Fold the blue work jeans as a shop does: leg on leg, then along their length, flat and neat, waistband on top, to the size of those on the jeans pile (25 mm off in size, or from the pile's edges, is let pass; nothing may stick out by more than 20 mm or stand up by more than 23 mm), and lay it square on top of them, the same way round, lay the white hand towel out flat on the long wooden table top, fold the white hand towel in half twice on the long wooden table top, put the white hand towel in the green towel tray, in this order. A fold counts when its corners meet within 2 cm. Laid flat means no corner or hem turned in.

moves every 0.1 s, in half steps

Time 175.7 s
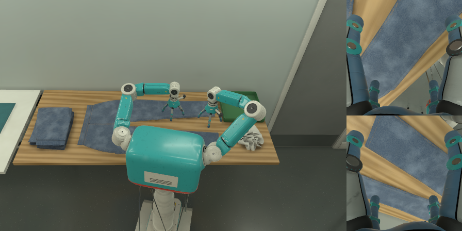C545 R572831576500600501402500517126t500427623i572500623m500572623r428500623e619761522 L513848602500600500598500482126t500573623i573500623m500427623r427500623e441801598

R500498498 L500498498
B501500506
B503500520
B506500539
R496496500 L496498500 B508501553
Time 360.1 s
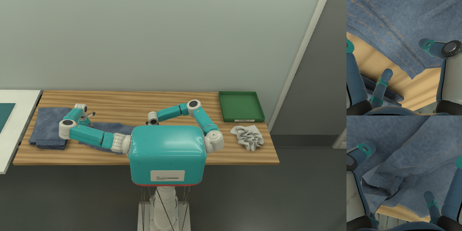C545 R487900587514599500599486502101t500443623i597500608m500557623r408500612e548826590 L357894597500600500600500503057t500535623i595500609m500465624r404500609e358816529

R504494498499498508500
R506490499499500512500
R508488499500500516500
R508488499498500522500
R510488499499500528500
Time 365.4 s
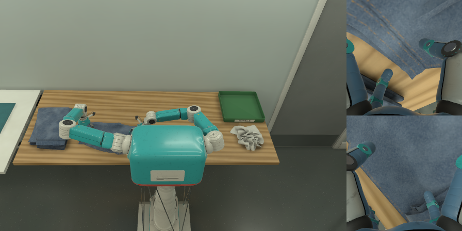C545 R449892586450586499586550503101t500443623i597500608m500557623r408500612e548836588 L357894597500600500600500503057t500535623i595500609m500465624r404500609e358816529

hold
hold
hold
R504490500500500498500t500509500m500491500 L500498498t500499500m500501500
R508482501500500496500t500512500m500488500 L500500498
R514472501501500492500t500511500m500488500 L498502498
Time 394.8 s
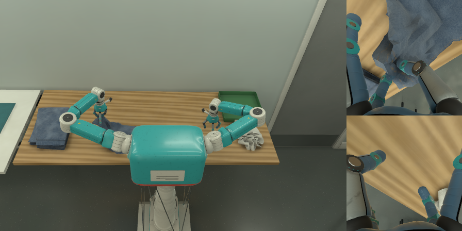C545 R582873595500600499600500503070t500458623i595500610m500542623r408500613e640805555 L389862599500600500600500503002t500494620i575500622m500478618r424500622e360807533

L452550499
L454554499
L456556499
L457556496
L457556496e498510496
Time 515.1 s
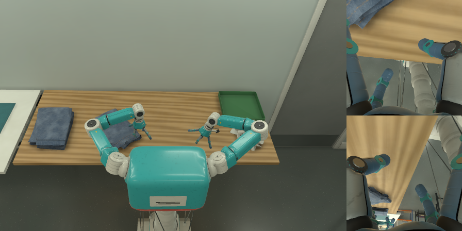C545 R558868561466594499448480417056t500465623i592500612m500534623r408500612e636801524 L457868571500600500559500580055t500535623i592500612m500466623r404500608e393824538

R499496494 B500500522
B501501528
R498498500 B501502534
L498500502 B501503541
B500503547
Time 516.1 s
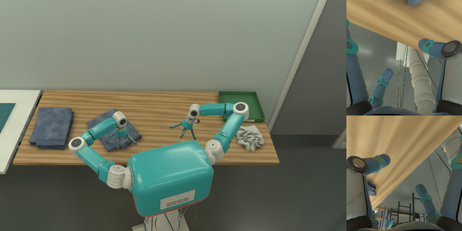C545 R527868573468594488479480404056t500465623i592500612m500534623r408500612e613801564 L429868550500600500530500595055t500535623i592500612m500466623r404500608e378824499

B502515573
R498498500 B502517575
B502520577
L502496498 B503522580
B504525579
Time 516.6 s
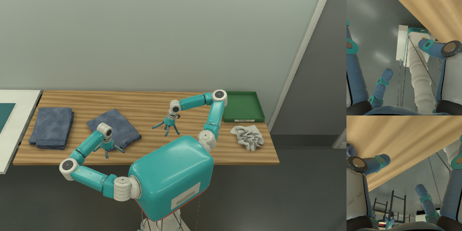C545 R497868576473594479508480402056t500465623i592500612m500534623r408500612e582801592 L410868525500600500501500600055t500535623i592500612m500466623r404500608e376824462

B504527578
B504529574
B504533567
B503536566
B502538565
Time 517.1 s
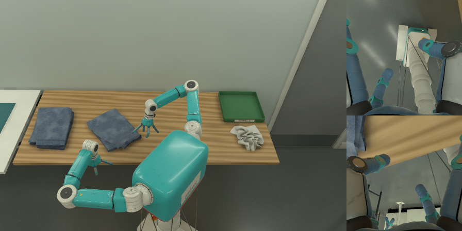C545 R462868570481594471539480410056t500465623i592500612m500534623r408500612e538801613 L397868494500600500468500595055t500535623i592500612m500466623r404500608e386824423

R500498498 L500498498 B502541562
B502543562
B502546557
B501549552
B501551547
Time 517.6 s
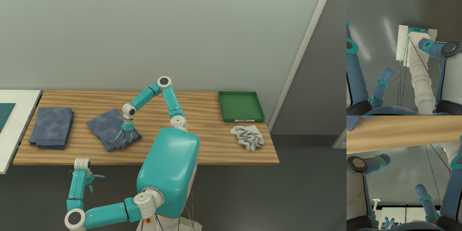C545 R434868557491594467563480425056t500465623i592500612m500534623r408500612e494802619 L393868464500600500442500582055t500535623i592500612m500466623r404500608e403824393

B500554541
B500556536
L500498500 B499558532
B499560526
B498562522
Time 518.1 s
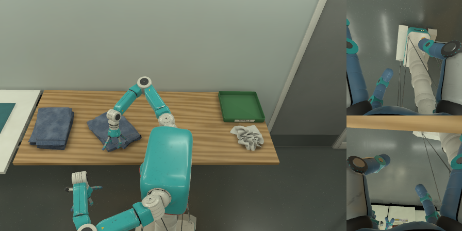C545 R417868543497594466577480439056t500465623i592500612m500534623r408500612e462802616 L395868444500600500427500568055t500535623i592500612m500466623r404500608e420824377

B498564516
B497565510
B497567503
B496567499
R504496502 L502496502 B495568498
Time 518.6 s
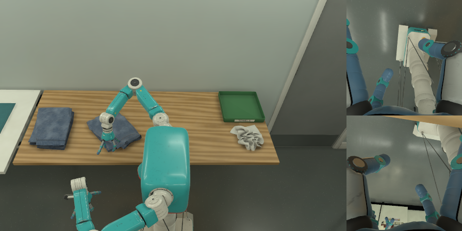C545 R410868537500594466581480445056t500465623i592500612m500534623r408500612e451802614 L396868438500600500423500563055t500535623i592500612m500466623r404500608e425824372

R506496501 B498567502
L504496502 B506566517
B522566501
B536563479
R497502510500502500500 B545562477
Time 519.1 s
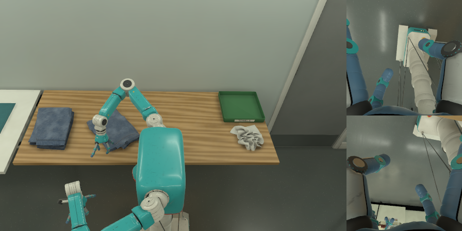C545 R398868532501594466583480448056t500465623i592500612m500534623r408500612e436801611 L388868432500600500420500560055t500535623i592500612m500466623r404500608e419824368

B552560476
R502496496500500500500 L500498496 B557559476
B559558476
B557557475
B552556475
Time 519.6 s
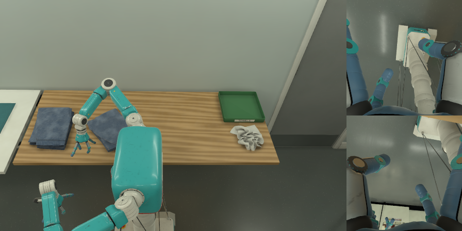C545 R368868532501594466583480448056t500465623i592500612m500534623r408500612e406801610 L357868432500600500420500560055t500535623i592500612m500466623r404500608e389824367

B544556475
B532555475
B518555475
hold
hold
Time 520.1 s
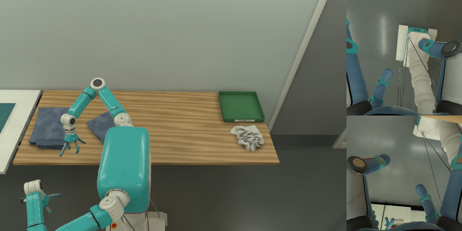C545 R355868533500594466582480446056t500465623i592500612m500534623r408500612e394801611 L342868433500600500421500562055t500535623i592500612m500466623r404500608e372824368

L504496504
hold
hold
R502496498 L504498498
hold
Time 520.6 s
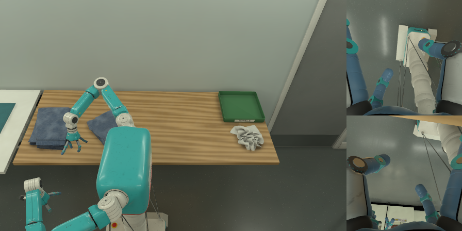C545 R356868535500594466581480445056t500465623i592500612m500534623r408500612e396801611 L341868435500600500422500563055t500535623i592500612m500466623r404500608e371824369

hold
hold
hold
L504496502500496500500 B500500502
R504496500 L506496499500490500500
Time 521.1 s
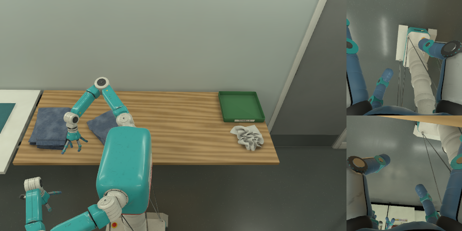C545 R356868536499594466580480443056t500465623i592500612m500534623r408500612e398801612 L341868436500600500423500563055t500535623i592500612m500466623r404500608e369824370

R498498496 L500498496500482500500
R495498494500498500500 L503498492500474500500
L508496495500468502500
R506496501500500500500 L504496504500466502500
R504498504500502500500 L499498506500464500500
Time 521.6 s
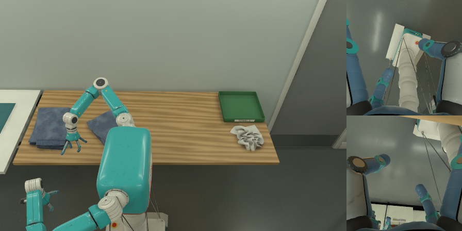C545 R356868534500594466581480445056t500465623i592500612m500534623r408500612e396802611 L342868434499600500409499541055t500535623i592500612m500466623r404500608e371824369

L496498502500462500500
R502498504 L498496502500462500500
L502496502500464500500
L502496502500464500500
L502498500500462500500
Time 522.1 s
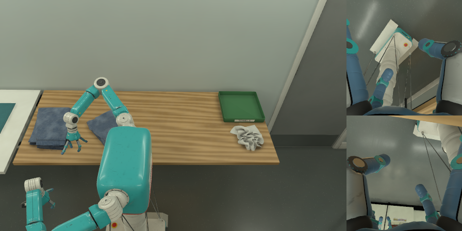C545 R356868535499594466581480445056t500465623i592500612m500534623r408500612e396801611 L342868435500600500400500507055t500535623i592500612m500466623r404500608e371824370

L502498500500462500500
L502498500500462500500
L502498500500462500500
L502498500500464500500
L502496500500464500500
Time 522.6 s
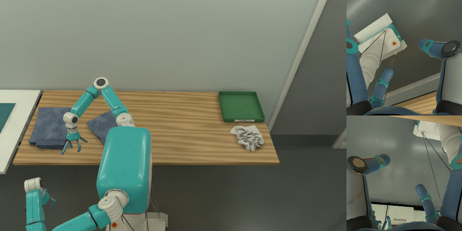C545 R356868535500594466581480445056t500465623i592500612m500534623r408500612e396802611 L342868435500600500404500472055t500535623i592500612m500466623r404500608e371825370

L502496500500462500500
L502498500500462500500
L502498500500462500500
L502498500500462502500
L502498500500462500500
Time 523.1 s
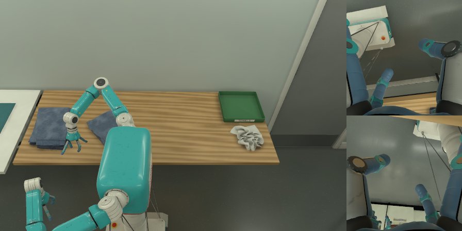C545 R356868535500594466581480445056t500465623i592500612m500534623r408500612e396801611 L342868435500600500420500440055t500535623i592500612m500466623r404500608e371825370

L502498500500464500500
L502498500500468500500
L502496500500472500500
L502496500500476500500
L502498500500484500500
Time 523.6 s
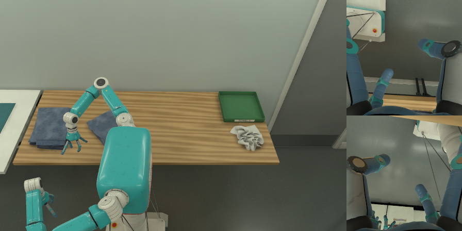C545 R356868535500594466581480445056t500465623i592500612m500534623r408500612e396801611 L342868435500600500440500420055t500535623i592500612m500466623r404500608e371825370

L502498500500490500500
hold
hold
hold
B504500500
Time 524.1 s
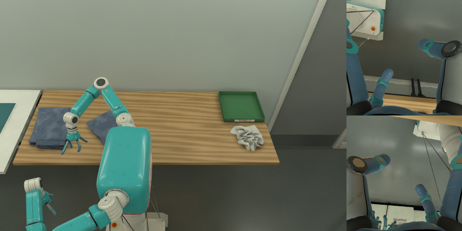C545 R356868535500594466581480445056t500465623i592500612m500534623r408500612e396801611 L342868435500600500444500417055t500535623i592500612m500466623r404500608e371825370

B512500502
B520500503
B528500502
B535500502
L502496502 B543501502
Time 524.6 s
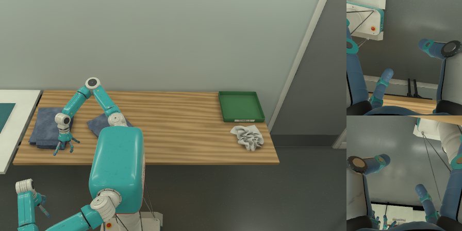C545 R342868533500594466582480447056t500465623i592500612m500534623r408500612e380801610 L331868432500600500446500416055t500535623i592500612m500466623r404500608e361825368

B550501502
B555501502
B560501502
B564501503
B568501503
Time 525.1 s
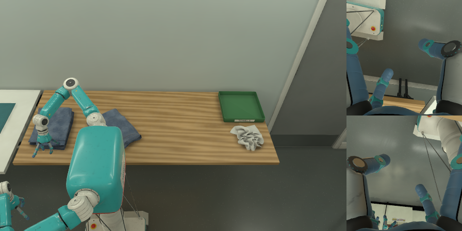C545 R313868529502594466584480450056t500465623i592500612m500534623r408500612e345801607 L305868428500600500449500414055t500535623i592500612m500466623r404500608e335825364

B570501504
B572501505
B571501504
B570501504
B568502504
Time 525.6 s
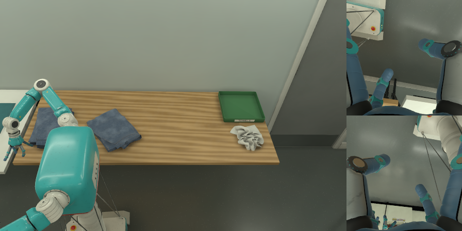C545 R269868521503594466587480455056t500465623i592500612m500534623r408500612e300801602 L266868420500600500454500411055t500535623i592500612m500466623r404500608e303825359

B565502503
B561502499
B556502498
B550502498
B545502496
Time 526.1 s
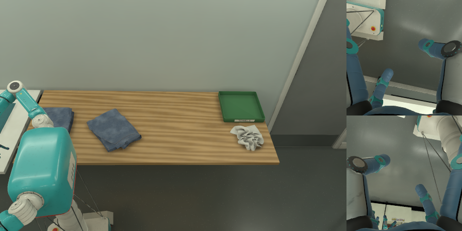C545 R235868513505594466589480458056t500465623i592500612m500534623r408500612e264801596 L237868413500600500458500409055t500535623i592500612m500466623r404500608e277825353

B537502495
B529502494
B521502492
B513502491
hold
